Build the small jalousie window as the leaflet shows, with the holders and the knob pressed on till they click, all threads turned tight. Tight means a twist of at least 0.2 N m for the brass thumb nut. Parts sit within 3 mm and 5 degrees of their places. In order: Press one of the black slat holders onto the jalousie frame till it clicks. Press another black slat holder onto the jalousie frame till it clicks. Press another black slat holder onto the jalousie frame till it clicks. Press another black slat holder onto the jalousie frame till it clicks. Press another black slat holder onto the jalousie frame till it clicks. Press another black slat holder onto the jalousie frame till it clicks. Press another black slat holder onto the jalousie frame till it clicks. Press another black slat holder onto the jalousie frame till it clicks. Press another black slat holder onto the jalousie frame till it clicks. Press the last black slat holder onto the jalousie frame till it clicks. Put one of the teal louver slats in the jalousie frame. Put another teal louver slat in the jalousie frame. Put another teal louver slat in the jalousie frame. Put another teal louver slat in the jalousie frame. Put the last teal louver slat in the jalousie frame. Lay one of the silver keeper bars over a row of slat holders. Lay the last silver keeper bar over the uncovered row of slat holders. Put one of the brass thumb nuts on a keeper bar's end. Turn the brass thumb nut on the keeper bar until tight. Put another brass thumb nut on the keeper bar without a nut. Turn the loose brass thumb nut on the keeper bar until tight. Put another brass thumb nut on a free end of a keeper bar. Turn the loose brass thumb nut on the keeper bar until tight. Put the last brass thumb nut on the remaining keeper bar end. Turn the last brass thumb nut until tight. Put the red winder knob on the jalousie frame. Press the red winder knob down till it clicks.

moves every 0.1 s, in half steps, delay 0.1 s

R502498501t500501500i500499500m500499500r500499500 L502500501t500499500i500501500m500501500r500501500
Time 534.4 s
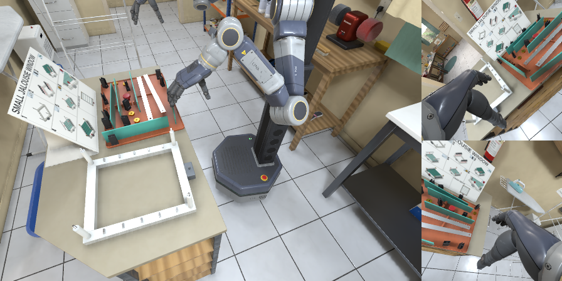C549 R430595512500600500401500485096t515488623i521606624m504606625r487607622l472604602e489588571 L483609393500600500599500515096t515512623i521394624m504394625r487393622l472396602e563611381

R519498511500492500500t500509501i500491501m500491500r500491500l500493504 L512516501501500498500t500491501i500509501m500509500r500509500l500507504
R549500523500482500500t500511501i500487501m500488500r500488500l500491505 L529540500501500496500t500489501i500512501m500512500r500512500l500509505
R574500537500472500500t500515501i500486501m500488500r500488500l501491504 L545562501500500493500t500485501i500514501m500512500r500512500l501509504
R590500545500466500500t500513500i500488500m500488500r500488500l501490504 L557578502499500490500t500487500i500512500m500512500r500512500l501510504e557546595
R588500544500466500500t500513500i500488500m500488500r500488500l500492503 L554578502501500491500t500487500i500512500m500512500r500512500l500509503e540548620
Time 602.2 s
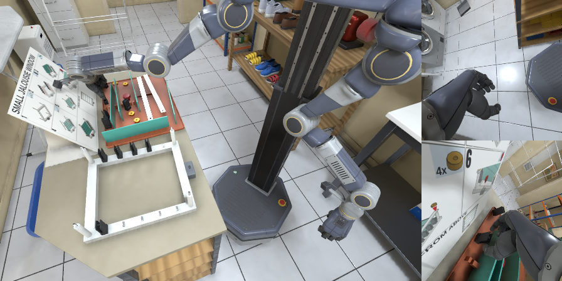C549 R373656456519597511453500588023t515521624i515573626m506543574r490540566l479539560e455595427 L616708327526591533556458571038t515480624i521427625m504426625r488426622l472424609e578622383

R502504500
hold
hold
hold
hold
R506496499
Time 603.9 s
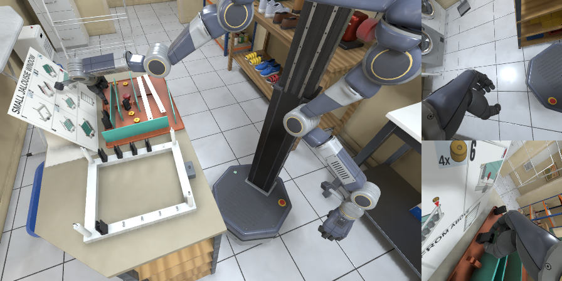C549 R373656456519598511453499588013t515526624i515565626m506543574r490540566l479539560e455595427 L616708327526591533556458571038t515480624i521427625m504426625r488426622l472424610e578622383

Rt501506499i501494498m500500499r500500499l500500499
Rt501512497i502488496m500500497r500500497l500500498
Rt501517495i503483494l501500497
Rt501517495m500500497r500500497
Rt501518494i502483494m500500497r500500497l501501497
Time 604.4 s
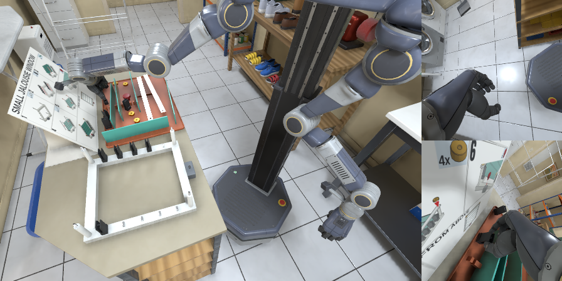C549 R373656456519598511453499588010t515528624i516563625m506543572r490540563l479539557e455595427 L616708327526591533556458571038t515480624i521427625m504426625r488426622l472424610e578622383

Rt502518495m500500497r500500497
Rm500500497r500500497l500500498
R504492501t502521493i504479492m500500497r500500497l500500498
R504464501t504533486i506468485m500500497l500500498
R505436495500496500500t504536483i507465482m500500497r500501498l500501498
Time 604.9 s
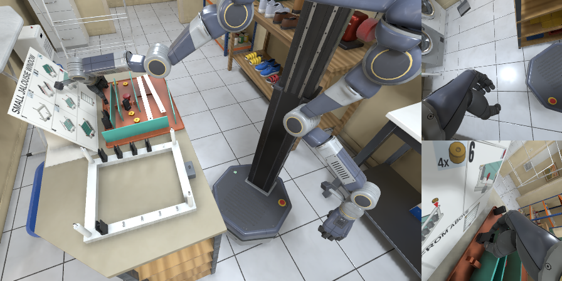C549 R373655456519598511453499588009t515529624i516562625m507544567r490540559l479539554e455595427 L616708327526591533556458571038t515480624i521427625m504426625r488426622l472424610e578622383

R514426472500484500500t504537483m500500497r500501498l500501498
R526428447500470498500t505538482i507463480
R539450417500454498500m500501498r500501499l500501499
R551474391500438500500r499501499l500501499
R558488377500430500500
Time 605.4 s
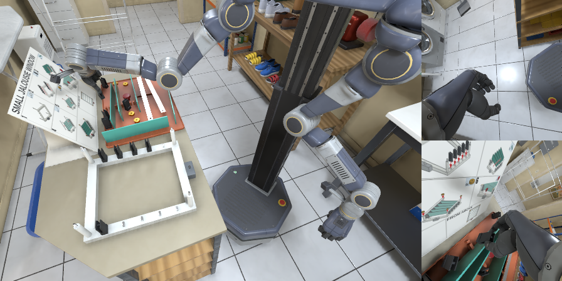C549 R379639442516597516431499572008t515530624i515562625m507544564r490541557l478541552e464606424 L616708327526591533556458571038t515480624i521427625m504426625r488426622l472424609e578622383

R556490377500430500500
R556492377500430500500r500502499e559538499
R556492377500428498500
R556492375498428498500
R556492377498428500500
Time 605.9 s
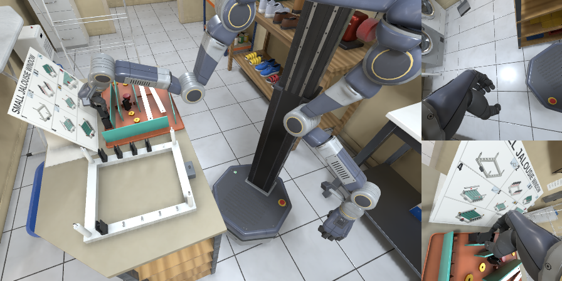C549 R395636405501597523400500506009t515530624i515562625m507545563r490543556l478542551e484620421 L616708327526591533556458571038t515480624i521427625m504426625r488426622l472424610e578622383

R556492377498428500500
R556490377498430500500
R555490379500430500500
R555492379500428500500
R555492381498428500500
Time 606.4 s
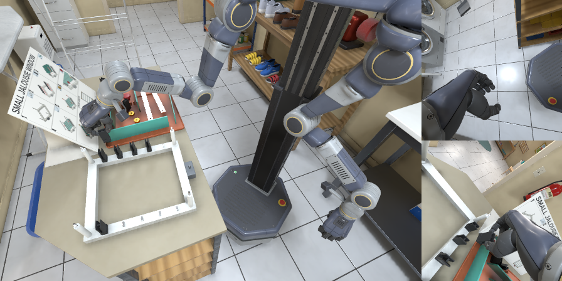C549 R409634371486597519418500442009t515530624i515562625m507545563r490543556l478542551e489622419 L616708327526591533556458571038t515480624i521427625m504426625r488426622l472424610e578622383

R555490381498430498500
R553490381498430498500
R553490381498430500500
R553492381498430500500
R553492381500430500500e453464462
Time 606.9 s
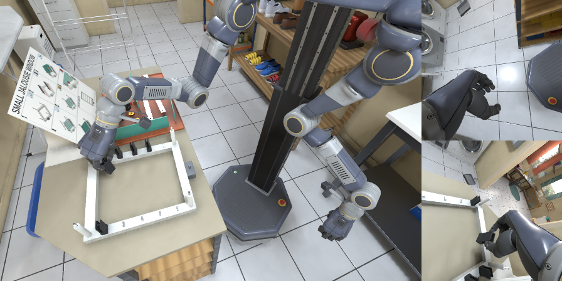C549 R424632338478597506472500404009t515530624i515562625m507545563r490543556l478542551e482618412 L616708327526591533556458571038t515480624i521427625m504426625r488426622l472424609e578622383

R551492380500430500500
R550498384498430498500
R541522405498442498500
R528550436498460500500
R513564466498480500500t507538481i508463480
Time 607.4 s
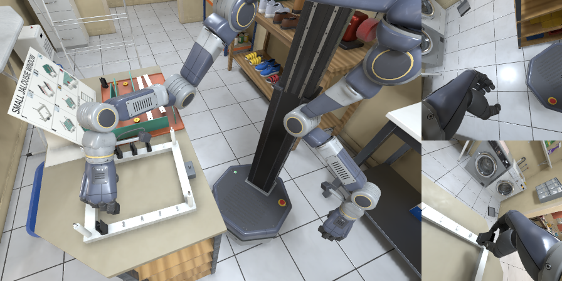C549 R436637310478597494528501404009t515530624i515562625m507545563r490543556l478542551e474608400 L616708327526591533556458571038t515480624i521427625m504426625r488426622l472424609e578622383

R504564488498494500500
R500544502
Rt504533486i506468485m500501499
R500500502t503527489i505473488
Rt502519494i504480493r500501499l500501499
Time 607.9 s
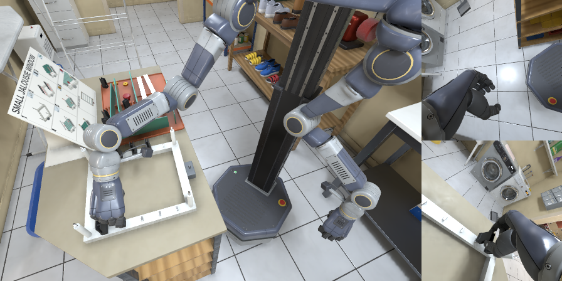C549 R436646308479597493531500405009t516530624i516563625m507545562r490543556l478542551e475609400 L616708327526591533556458571038t515480624i521427625m504426625r488426622l472424609e578622383

Rt501517495i502482494r500500499
hold
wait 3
R500498502
hold
hold
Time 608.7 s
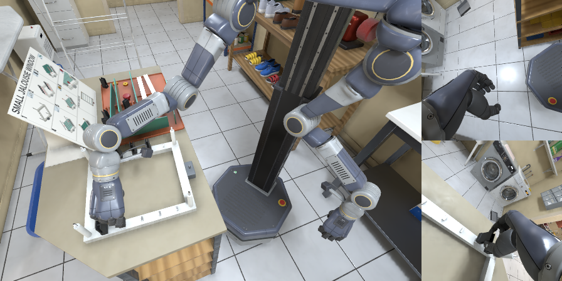C549 R436646308479597493531500405010t516529624i515563625m507545562r490543555l478542550e475609400 L616708327526591533556458571038t515480624i521427625m504426625r488426622l472424610e578622383

hold
R499508506500498502500
R498518510
R499522508500498502500
R500518502
R502510500
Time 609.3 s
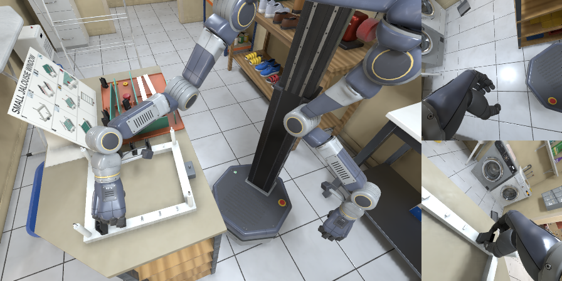C549 R435650309478597492532500405010t516529624i515563625m507545562r490543555l478542550e476610401 L616708327526591533556458571038t515480624i521427625m504426625r488426622l472424610e578622383

Rt502520493i504480492r500500501l500499501
Rt502524491i504476490
Rt503528489i505472488
Rt504534485i507468484l501500500
R501510504t504537483i507465482
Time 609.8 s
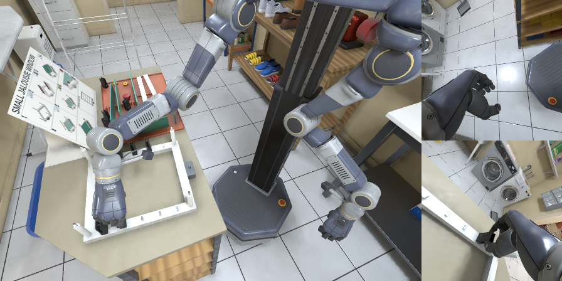C549 R435650309477597492532500405010t516529624i515562625m507545562r490543556l478542551e476610401 L616708327526591533556458571038t515480624i521427625m504426625r488426622l472424610e578622383

R503516507t505538482i508463480
R503522509
R502526510
R500532512502500498500
R500536514
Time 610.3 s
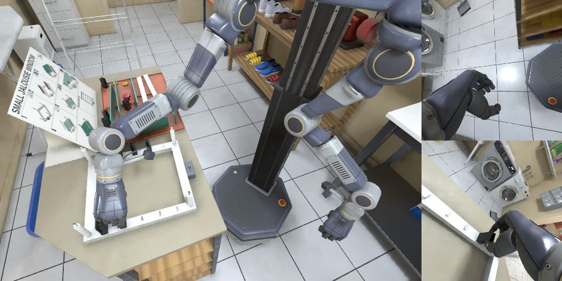C549 R436651309477597491532498405009t515530624i515562625m507545562r490543556l478542551e477610401 L616708327526591533556458571038t515480624i521427625m504426625r488426622l472424610e578622383

R501540518
R501544520
R499540518
hold
hold
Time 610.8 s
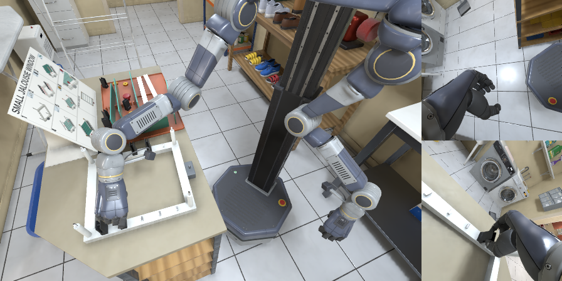C549 R435652310477597489532497405007t514534623i515566625m507545562r490543556l478542551e477612402 L616708327526591533556458571038t515480624i521427625m504426625r488426622l472424610e578622383

hold
R503518509t504526489i506468487
R504500501t501509497i502488497
R504496501t500499500i500501500
R504494503t500499499i500503500
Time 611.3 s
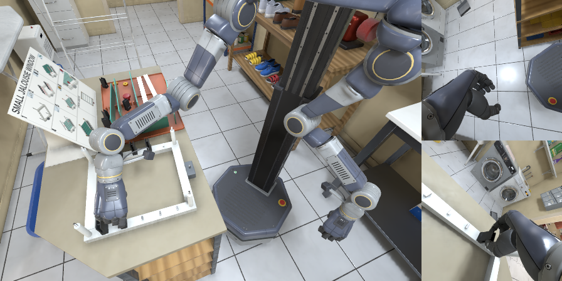C549 R435652310478597492532499405010t514531623i515566625m507545562r490543556l478542551e477611402 L616708327526590533556457571038t515480624i521427625m504426625r488426622l472424610e578622383

R504492503t500498500i500503500
R504486501t500497500i500503500
R502460500t500490501i500507500m500499505r500498503l500498504
R498436510500504500500i500506500m500499506r500497504l500499503
R483434542500514500500i500502500m500498508r500498507l501498506
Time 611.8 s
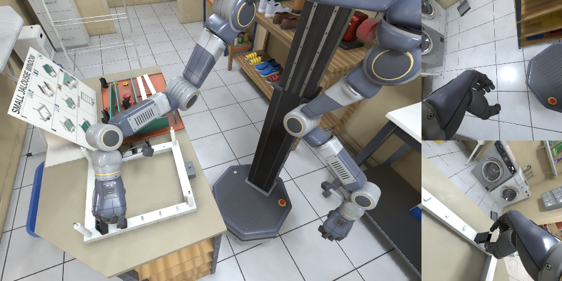C549 R435644310478597492531500405021t514523624i515574625m507544566r490541558l478540553e476610402 L616708327526591533556458571038t515480624i521427625m504426625r488426622l472424610e578622383

R468450578500526500500m500499507r500500504l501499503
R457474605500534500500r500500503l500500502
R453494618500538500500t501499501m499500504r500500502l500500502
R450504624500542498500l500499502
R450504624502542498500r500500502l501499503
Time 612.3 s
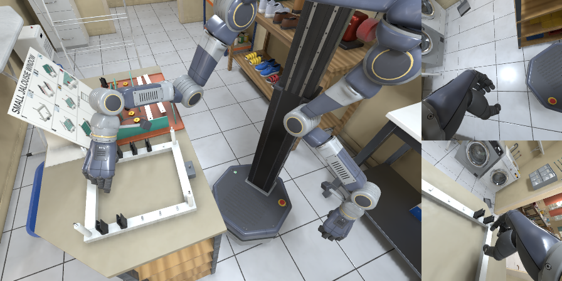C549 R424637338477597499499499400024t515520624i515574625m506543574r490541564l478539558e481618415 L616708327526591533556458571038t515480624i521427625m504426625r488426622l472424610e578622383

R449504622502542500500r500500502
R449504622502540500500
R450504624500540500500
R450504624500542500500
R449504622502542500500
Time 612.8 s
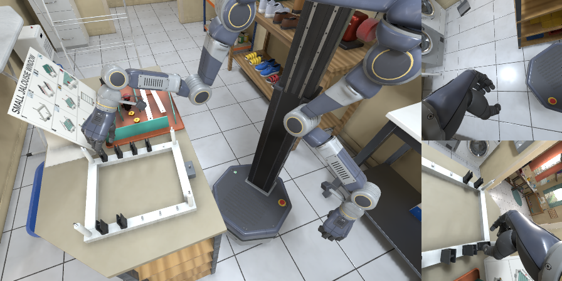C549 R411639369478597507465499406024t515520625i515574625m506543574r490541566l479539559e488622423 L616708327526591533556458571038t515480624i521427625m504426625r488426622l472424610e578622383

R449502620502540500500e503502523
R451502622502540500500e496500524
R450504624500542500500
R449502622500542500500
R449502622502542500500
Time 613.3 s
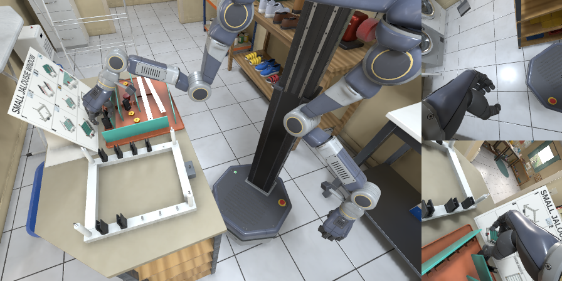C549 R395640406484597516429500430024t515520625i515574625m506543574r490541566l479539559e488623429 L616708327526591533556458571038t515480624i521427625m504426625r488426622l472424610e578622383

R451502622502540500500
R451502622500540500500
R451502622500542500500
R451502622502542502500
R449500622502540502500
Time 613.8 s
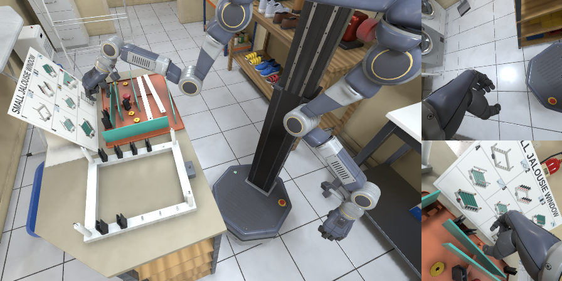C549 R381641440492597521407500463024t515520625i515574625m506543574r490541566l479539559e480618434 L616708327526591533556458571038t515480624i521427625m504426625r488426622l472424610e578622383

R448500624500540500500
R450500624500542500500
R451502622502542502500
R451502620502540502500
R454502614502538500500
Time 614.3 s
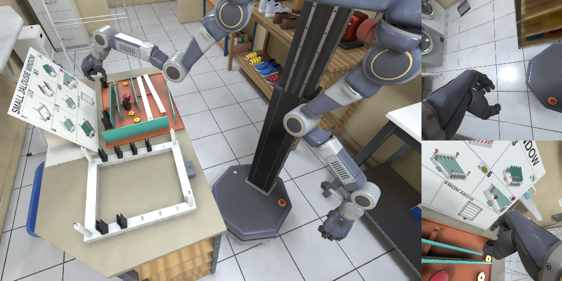C549 R367642474501598522400501501024t515520625i515574625m506543574r490541566l479539559e465606442 L616708327526591533556458571038t515480624i521427625m504426625r488426622l472424610e578622383

R464510586502530500500
R478518553502518502500
R490512525502508502500
R499502506
hold
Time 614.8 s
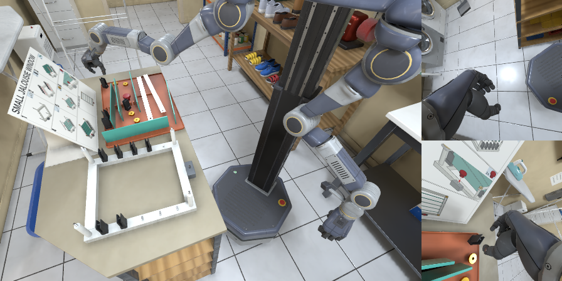C549 R361646488504597522401501517024t515520625i515574625m506543574r490541566l479539559e458595448 L616708327526591533556458571038t515480624i521427625m504426625r488426622l472424610e578622383

hold
hold
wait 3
R504496499
hold
R504498499
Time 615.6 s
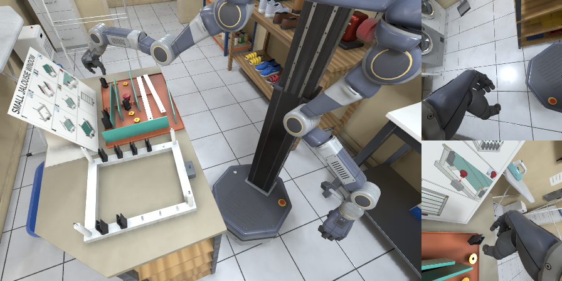C549 R362645487504597522401500516024t515520625i515574625m506543574r490541566l479539559e459596448 L616708327526591533556458571038t515480624i521427625m504426625r488426622l472424610e578622383

hold
hold
R504502499500520502500
R506510499500536502500
R506526499500528500500
R504540501500514500500
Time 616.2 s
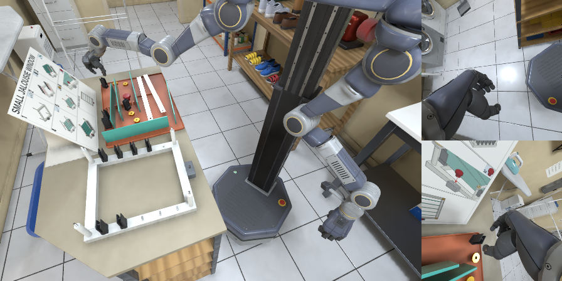C549 R362647487506598521404500530024t515520625i515574625m506543574r490541566l479539559e459596446 L616708327526591533556458571038t515480624i521427625m504426625r488426622l472424610e578622383

R504542501
R504532501
R504516501
hold
hold
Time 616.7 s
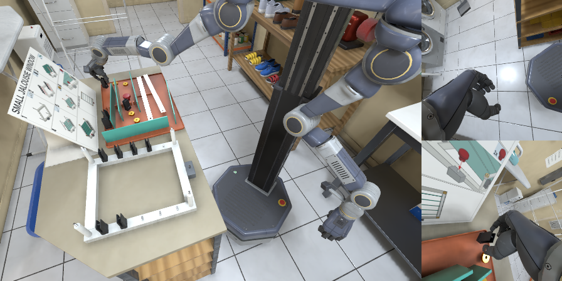C549 R362656487508598521406500535024t515520625i515574625m506543574r490541566l479539559e458595446 L616708327526591533556458571038t515480624i521427625m504426625r488426622l472424610e578622383

R502496500
hold
hold
Rt500505500i500496500
Rt500506500i500495500
Rt500506500i500495500
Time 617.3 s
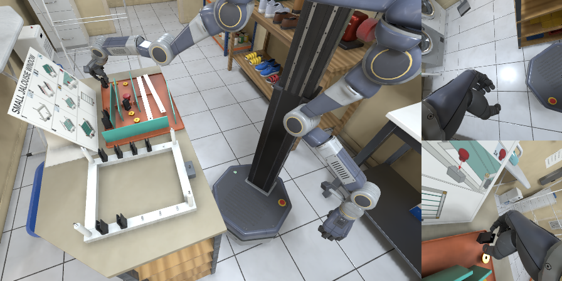C549 R362656487508598521406500535019t515523625i515571626m506543574r490541566l479539559e458595446 L616708327526591533556458571038t515480624i521427625m504426625r488426622l472424610e578622383

Rt500505500i500494500
Rt500505500i500494500
Rt500505500i500494500
Rt500502500
Rt500506498i501494498m500500499
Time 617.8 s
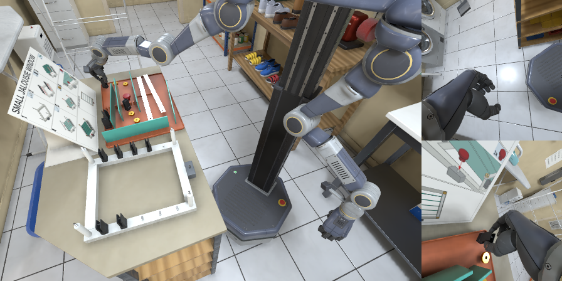C549 R362656487508598521406500535011t515528625i515566626m506543574r490541566l479539559e458595446 L616708327526591533556458571038t515480624i521427625m504426625r488426622l472424609e578622383

Rt501511496i502489496m500500497r500500497l500500498
Rt501515495i502485495
Rm500500497l501500497
Rt501511497i501489497m500500497r500500497l501501497
Rt501508498i501492498m500500497
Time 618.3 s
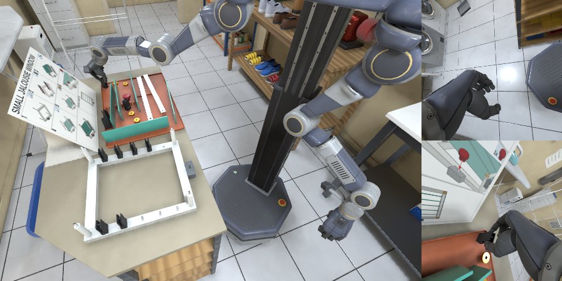C549 R362656487508598521406500535009t515529624i515564625m506543570r490541562l479539556e458595446 L616708327526591533556458571038t515480624i521427625m504426625r488426622l472424609e578622383

Rm500500497r500500497l500500498
Rm500500497r500500497l500500498
R504492501t501511497i502490497m500500497l500500498
R504464501t502517495i503484495m500500497r499501497l500501498
R505434495500498500500t502519494i503482494m500500497
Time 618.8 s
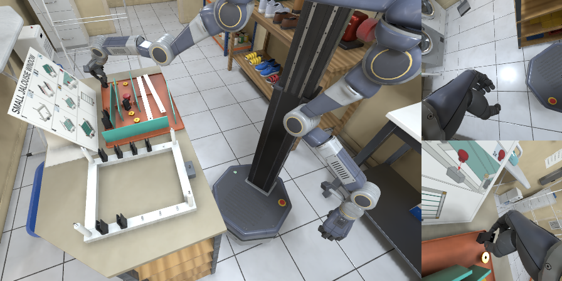C549 R363655487508597521406500535010t515529624i515564625m506544566r491541559l479539553e458595446 L616708327526591533556458571038t515480624i521427625m504426625r488426622l472424609e578622383

R517422470500490500500m500501498l500501499
R534428440500480500500t502521493i503479493m500501498r500501499l500501499
R548452410500468500500t502526491i504474490e549562473
R560478390500458498500t503530488i505471487r500501499l500501499
R563492378498454498500t504534485i506468484r500501499
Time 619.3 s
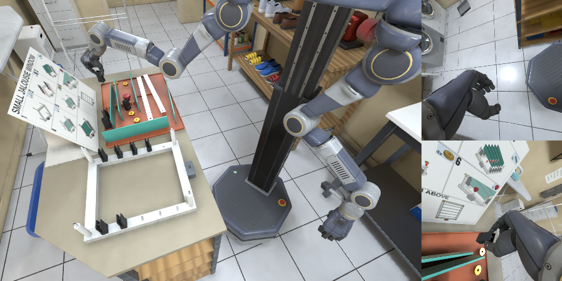C549 R371638469502597523401499513009t515530624i515563625m506544563r490542557l478541552e469609440 L616708327526591533556458571038t515480624i521427625m504426625r488426622l472424610e578622383

R564492376498454500500t505537482i507465482
R564492376500454500500t505538481i508463481
R564494376500454498500
R564494376498454498500
R564494376498454498500
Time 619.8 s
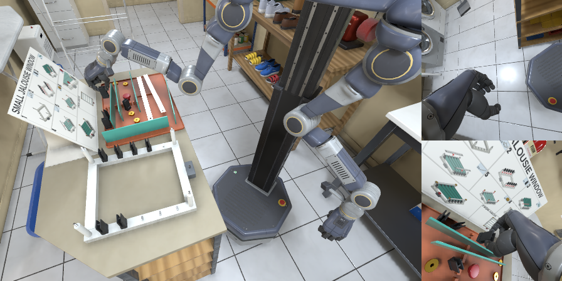C549 R388636435493597522404499470008t516532624i515564625m506545563r490543556l478542551e484621432 L616708327526591533556458571038t515480624i521427625m504426625r488426622l472424609e578622383

R563494378498454498500
R563492378498454500500
R563492378498454500500
R563494378500456498500
R563494378500456498500
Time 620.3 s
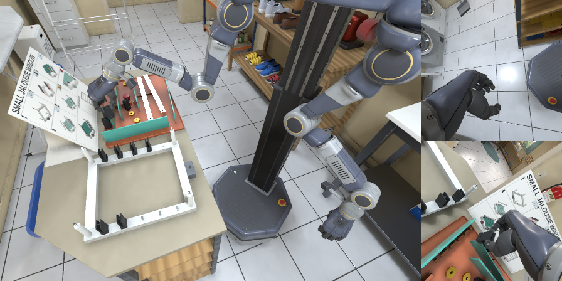C549 R403635405485597517423499436008t516532624i515564625m506545563r490543556l478542551e492624429 L616708327526591533556458571038t515480624i521427625m504426625r488426622l472424610e578622383

R563492378498454500500
R561492380498454500500t504533485i507466483e497500493
R561492382500456500500t503529487i506469485m500501499
R561492382500456500500t504533485i507466483
R563492380498454500500
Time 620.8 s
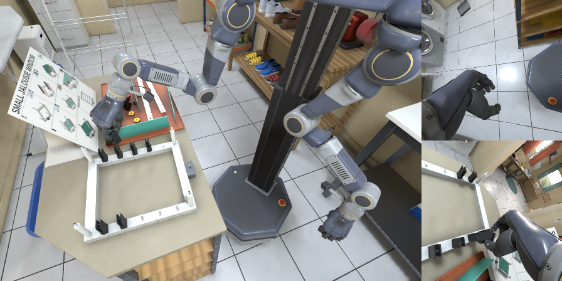C549 R421633368479597509460500408008t515531624i515564625m506545562r490543556l478542551e492624424 L616708327526591533556458571038t515480624i521427625m504426625r488426622l472424610e578622383

R563492382498456500500t504534484
R561490382498456500500t505537482i508463480
R561490382500456500500
R561492382500456500500
R561494384498454500500m500500501
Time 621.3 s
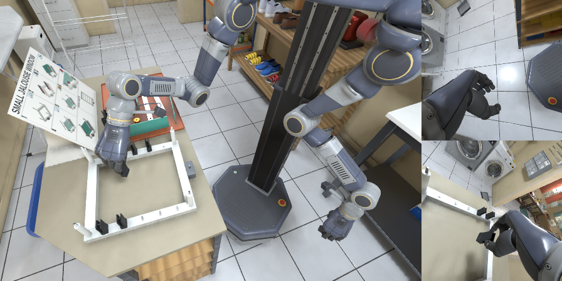C549 R436631338477597501497501400008t516531624i515564625m506545562r490543556l478542551e485620417 L616708327526591533556458571038t515480624i521427625m504426625r488426622l472424610e578622383

R558498386498456500500
R547524408498466500500
R532552436498476500500
R517566466498486500500
R507564491
